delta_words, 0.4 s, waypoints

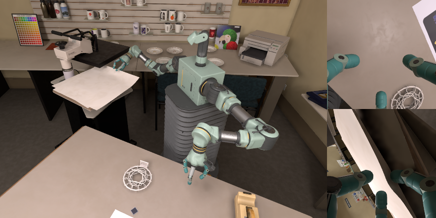R -396 853 1648, -65 52 -55, 75 54 -38, 29, tips 0 -22 146, 20 11 146, -20 11 146. L 155 855 582, -11 96 -24, -41 -26 -87, 70, tips 0 43 147, 38 -22 147, -37 -22 147. Base. Camera 1054, 1 61 79, 100 -2 0

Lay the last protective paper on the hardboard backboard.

R right 5 away 7 cw 1 tipright 1 open 1t500499500i501500500m499500501 L right 0 tipaway 0 close 1t500500500i500500500m500499500 B500500500
